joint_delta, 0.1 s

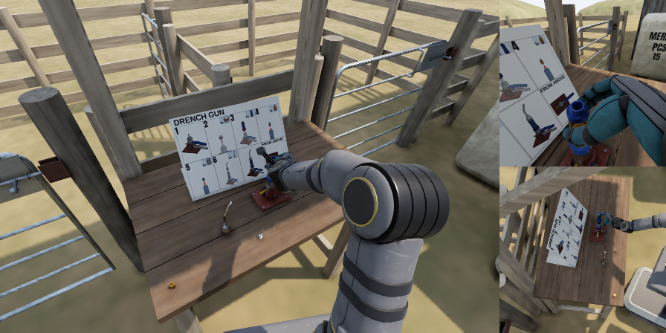R joints 28 22 32 116 57 -25 5, 600 -18 173, 64 36 -68, 50 -86 2, 38, tips 13 13 104, 18 64 105, 4 64 105. Torso joints 592. Base. Camera 21 147 710, 72 -11 -68, -15 -99 0

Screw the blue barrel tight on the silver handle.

R816636746448088717538499t500501500i500501500m500500500 B500500500
